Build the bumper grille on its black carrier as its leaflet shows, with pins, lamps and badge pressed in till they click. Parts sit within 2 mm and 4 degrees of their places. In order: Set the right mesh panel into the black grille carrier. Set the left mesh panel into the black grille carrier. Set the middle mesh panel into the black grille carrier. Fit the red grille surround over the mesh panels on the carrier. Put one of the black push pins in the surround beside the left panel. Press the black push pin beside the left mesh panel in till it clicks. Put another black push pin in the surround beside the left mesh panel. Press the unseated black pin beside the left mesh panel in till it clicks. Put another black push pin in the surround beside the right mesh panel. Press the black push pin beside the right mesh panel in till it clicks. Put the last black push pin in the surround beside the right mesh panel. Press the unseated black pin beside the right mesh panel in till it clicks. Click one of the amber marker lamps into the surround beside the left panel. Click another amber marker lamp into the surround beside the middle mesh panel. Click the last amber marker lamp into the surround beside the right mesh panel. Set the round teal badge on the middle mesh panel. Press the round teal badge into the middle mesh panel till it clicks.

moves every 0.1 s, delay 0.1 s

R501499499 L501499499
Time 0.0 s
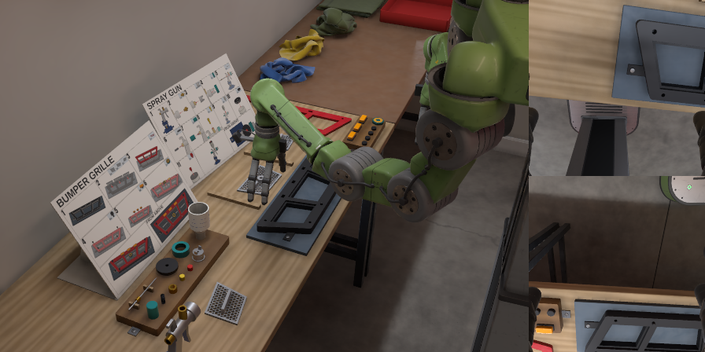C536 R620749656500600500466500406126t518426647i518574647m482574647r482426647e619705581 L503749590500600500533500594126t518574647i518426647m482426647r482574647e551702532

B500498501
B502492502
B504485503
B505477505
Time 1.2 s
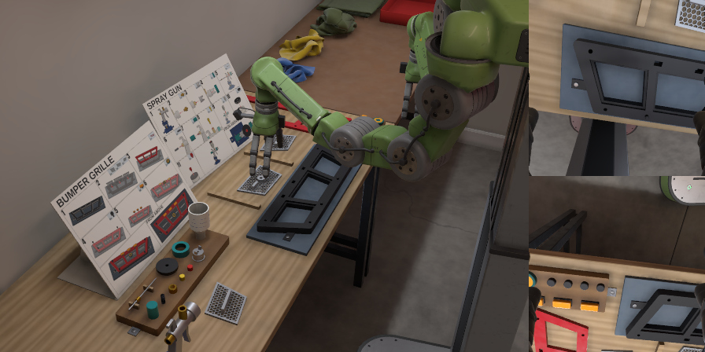C536 R615749695500600500473500404126t518426647i518574647m482574647r482426647e619705618 L502748622500600500527500596126t518574647i518426647m482426647r482574647e554701564

B514441514
B514442514
R501499498 L501499498 B514444514
B513446513
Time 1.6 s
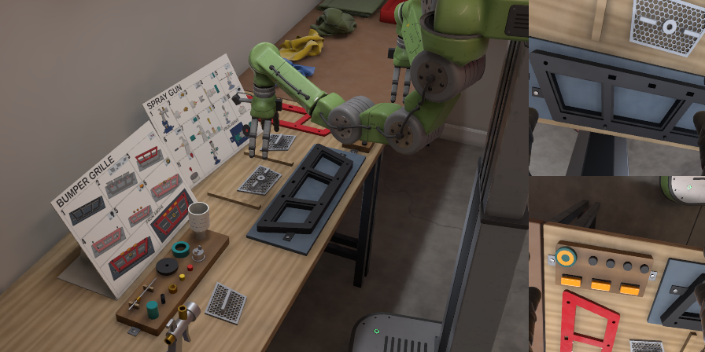C536 R611749722500600500477500403126t518426647i518574647m482574647r482426647e618705644 L501749643500600499523500597126t518574647i518426647m482426647r482574647e555701588

B512450512
B511454512
B509459511
B508465509
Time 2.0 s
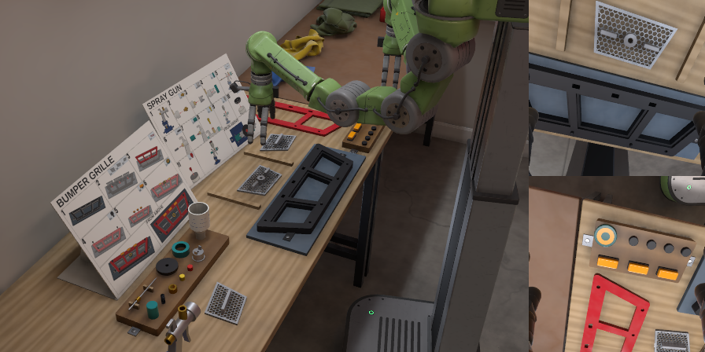C536 R606749743500600500481500402126t518426647i518574647m482574647r482426647e615705666 L499749660500600500519500598126t518574647i518426647m482426647r482574647e555702608

B507472506
B505479505
B503486504
B502493502
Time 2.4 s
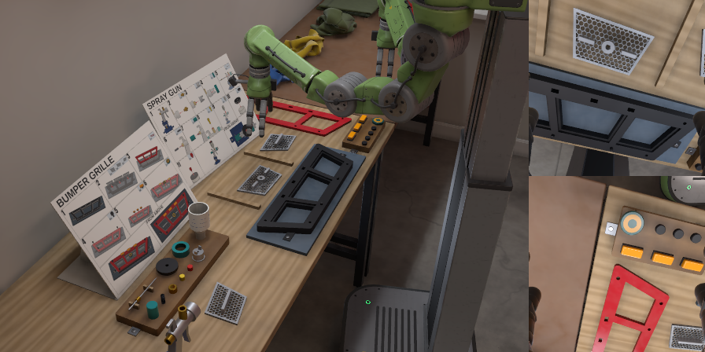C536 R603749754500600499483500402126t518426647i518574647m482574647r482426647e614705679 L498749670500600499517501598126t518574647i518426647m482426647r482574647e555702619

hold
hold
hold
hold
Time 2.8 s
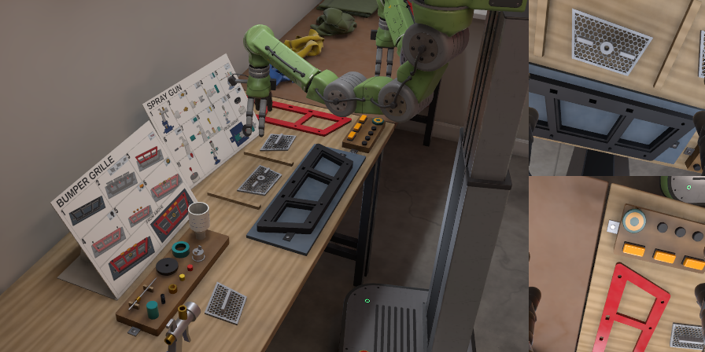C536 R602749754500600500483500401126t518426647i518574647m482574647r482426647e614705681 L498749670500600500517500599126t518574647i518426647m482426647r482574647e555702621

hold
L499499486500495500500t500495500i500505500m500505500r500495500
L496499469500490500500t500490500i500510500m500510500r500490500
L495500456500487500500t500488500i500512500m500512500r500488500
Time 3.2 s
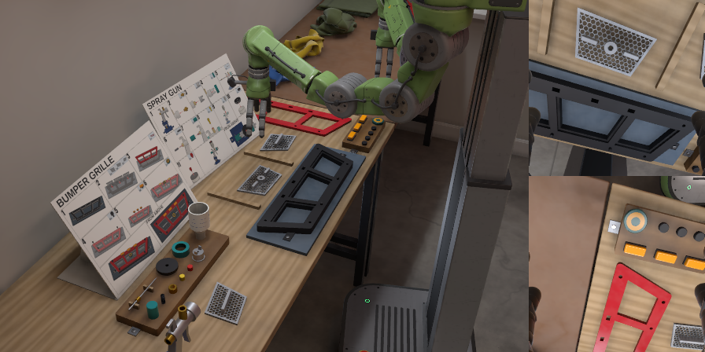C536 R602749755500600500483500402126t518426647i518574647m482574647r482426647e614705681 L497749666500600500512500599125t518571647i518429647m482429647r482571647e555702620

L493499449500485500500t500490500i500511500m500511500r500489500
L493499446500483500500t500493500i500511500m500511500r500489500
L493500447500483500500t500495500i500511500m500511500r500489500
L492500447499483500500t500495500i500511500m500511500r500489500
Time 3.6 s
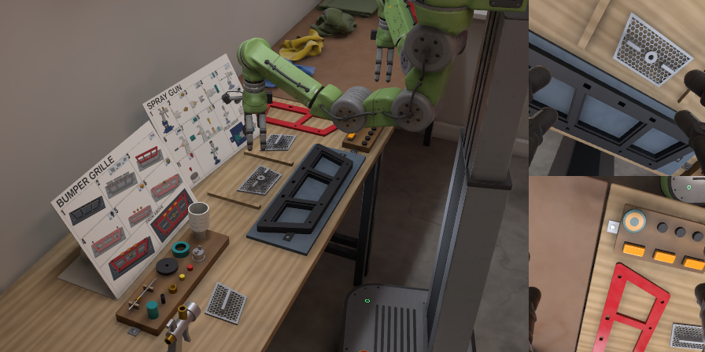C536 R602749754500600500483500402126t518426647i518574647m482574647r482426647e614705681 L494748645500600501489499599098t518558647i518444647m482444647r482556647e558706609

L492500448499483499500t500494500i500511500m500511500r500489500
L493500448499483499500t500493500i500511500m500511500r500489500
L493499447499483500500t500492500i500512500m500512500r500488500
L493499446499483500500t500491500i500512500m500512500r500488500
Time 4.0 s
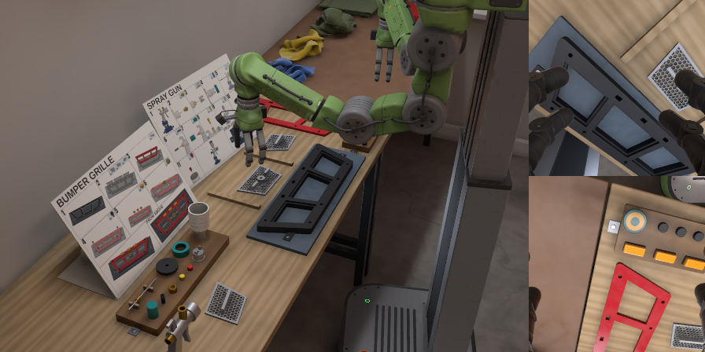C536 R602749755500600500483500402126t518426647i518574647m482574647r482426647e614705681 L490748622500600501464500593076t518550647i518458647m482458647r482542647e560708599

L493500447499484500500t500491500i500512500m500512500r500488500
L493500447499484500500t500491500i500512500m500512500r500488500
L492500447499483500500t500490500i500511500m500511500r500489500
L492500448499483500500t500488500i500506500m500506500r500494500
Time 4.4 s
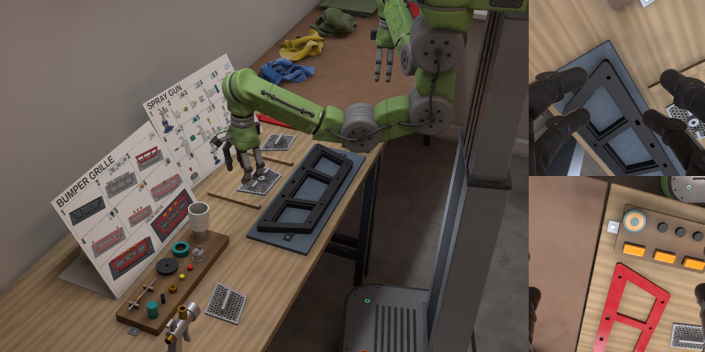C536 R602749755500600500483500402126t518426647i518574647m482574647r482426647e614705681 L487748599500600500442500581050t518538647i518472647m482472647r482528647e560708591

L493500448499483500500t500488500i500504500m500504500r500496500
L493502448500483500500t500497499i500503499m500503499r500497499
L493505448500484500500t500493498i500513496m500513496r500487496
L493509449499484500500t500497500i500501500m500501500r500499500
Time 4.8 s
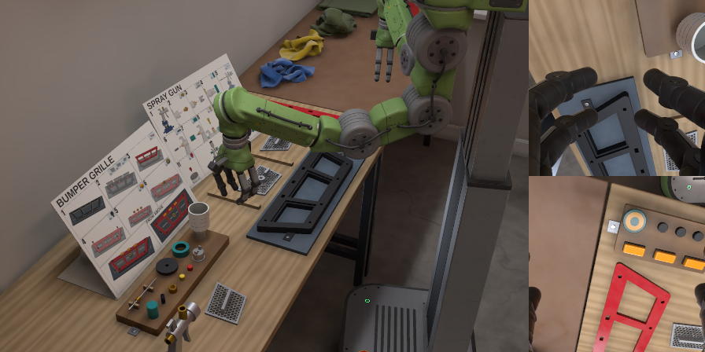C536 R602749755500600500483500402126t518426647i518574647m482574647r482426647e614705681 L483749576501600501423500564033t518528646i518478646m482478646r482522646e557708583

L493512450499484501500t500496501
L494517452499484501500t500499500i500499500m500499500r500501500
L494522454499485501500t500498500i500497500m500497500r500503500
L494528458499487501500
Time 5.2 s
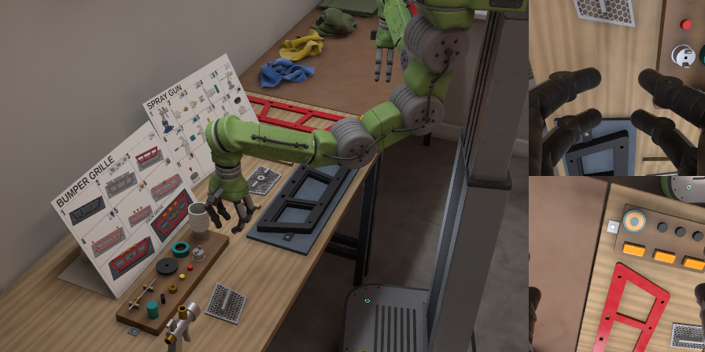C536 R602749755500600500483500402126t518426647i518574647m482574647r482426647e614705681 L480756555501600501410500543026t518523646i518481646m482481646r482519646e553709575

L495534463499488501500
L497540470499490501500i500499501m500499501r500501501
L498545477500492501500
L498546485500495501500
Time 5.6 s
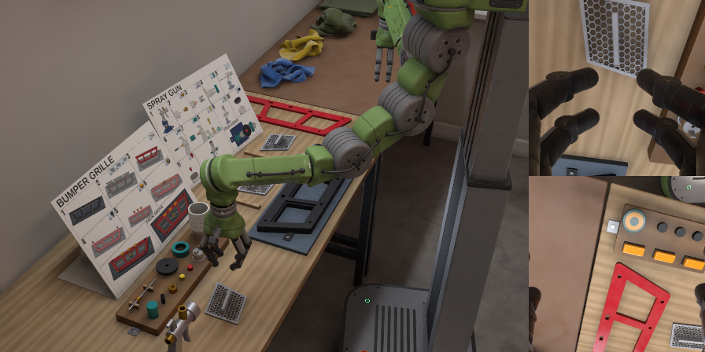C536 R602749754500600500483500402126t518426647i518574647m482574647r482426647e614705681 L478772539501600501404501527028t518522647i518478646m482478646r482522646e549711567

L499543492499497502500
L500534497
L500524500
L500512501
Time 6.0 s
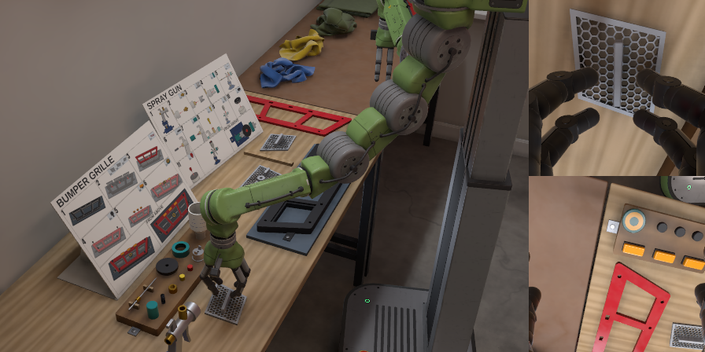C536 R602749754500600500483500402126t518426647i518574647m482574647r482426647e614705681 L477789535501600501403500523028t518522647i518478647m482478647r482522647e547712564

hold
hold
hold
L501499501500500500500
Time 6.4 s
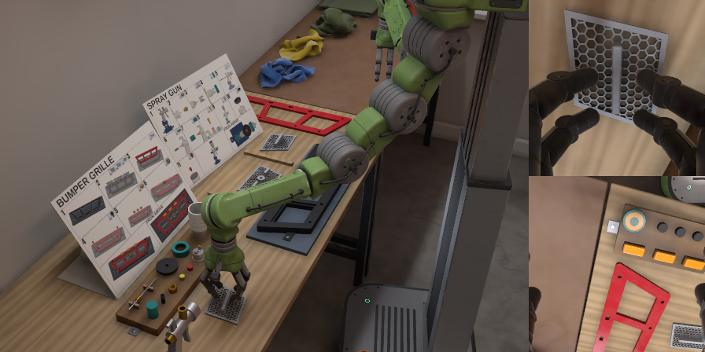C536 R602749754500600500483500402126t518426647i518574647m482574647r482426647e614705681 L477791535500600500403500523028t518522647i518478647m482478647r482522647e547712564

hold
L501503500
L501511499
L501514498
L501513500
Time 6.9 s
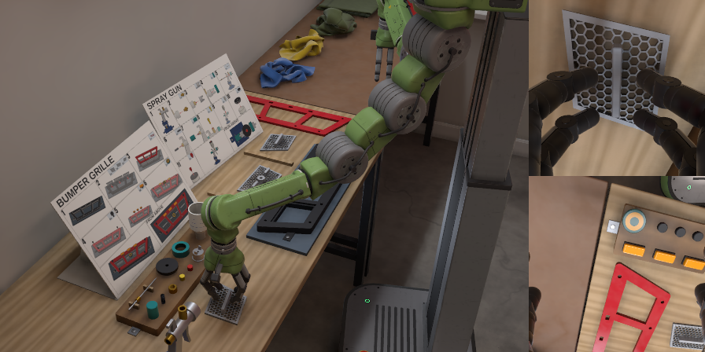C536 R602749755500600500483500402126t518426647i518574647m482574647r482426647e614705681 L477794535500600500403500523028t518522647i518478647m482478647r482522647e546712564

L501509500
hold
L501500500
hold
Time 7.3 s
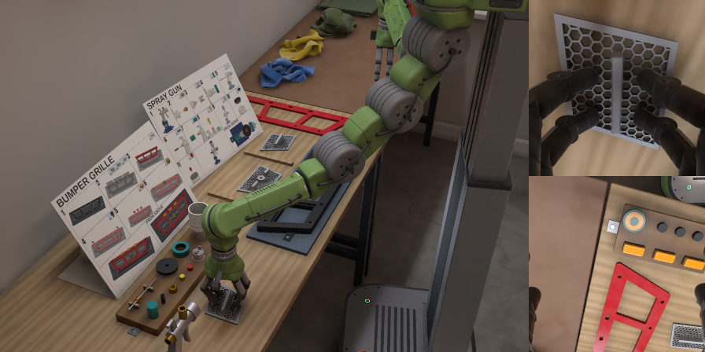C536 R602749754500600500483500402126t518426647i518574647m482574647r482426647e614705681 L477798535500600500403500523028t518522647i518478647m482478647r482522647e545711563

hold
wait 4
Lt500495500i500505500m500505500r500495500
hold
Lt500495500i500505500m500506500r500494500
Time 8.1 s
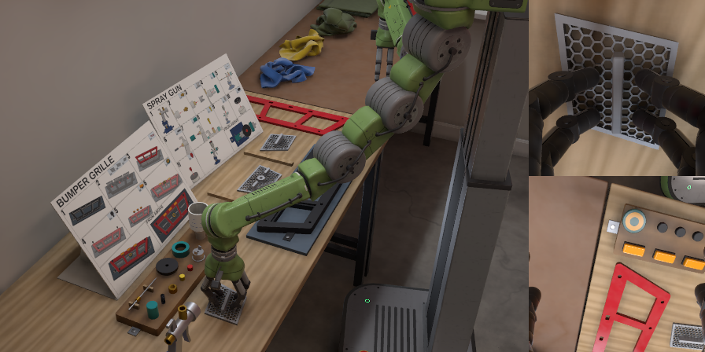C536 R602749754500600500483500402126t518426647i518574647m482574647r482426647e614705681 L477798535500600500403500523023t518519647i518480647m482480647r482520647e545711563

Lt500495500i500505500m500506500r500494500
Lt500495500i500505500m500505500r500494500
Lt500495500i500505500m500506500r500494500
Lt500495500i500505500m500506500r500494500
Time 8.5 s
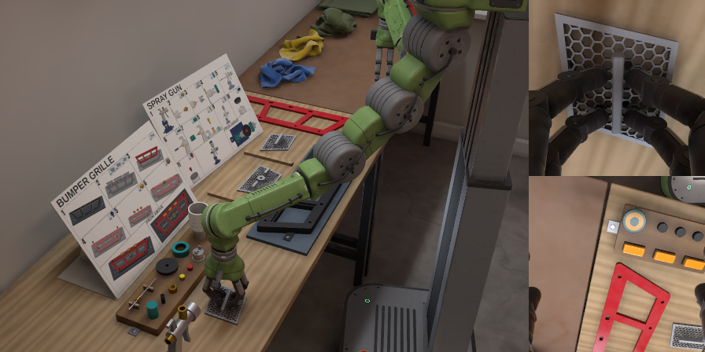C536 R602749754500600500483500402126t518426647i518574647m482574647r482426647e614705681 L477798535500600500403500523012t518514647i518485647m482486647r482514647e545711563

Lt500495500i500505500m500506500r500494500
Lt500499500i500506500m500501500r500499500
L502500500t500495497i500508496m500509496r500491496
Lt500485492i500521488m500523488r500478488
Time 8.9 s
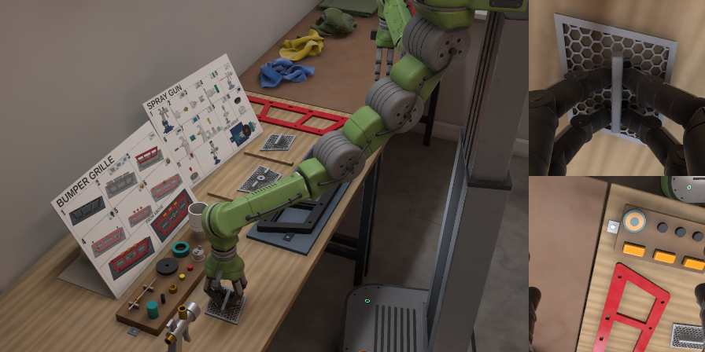C536 R602749755500600500483500402126t518426647i518574647m482574647r482426647e614705681 L477798535500600500403500523005t518511647i518489648m482489648r482511648e545711563

Lt500476487i500531480m500533479r500466479
L502493502t500475485i500533478m500535476r500464476
L504482506t500476486m500535477r500465477
L509475517
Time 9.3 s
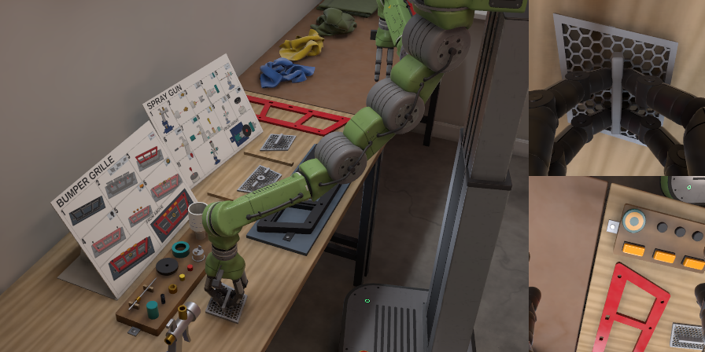C536 R602749754500600500483500402126t518426647i518574647m482574647r482426647e614705681 L477796535500600500403500523001t518508646i518491646m482491646r482509646e546712564

L517476531500501499500i500533479
L522482541500502499500
L524487546500502500500
L525492547500502499500
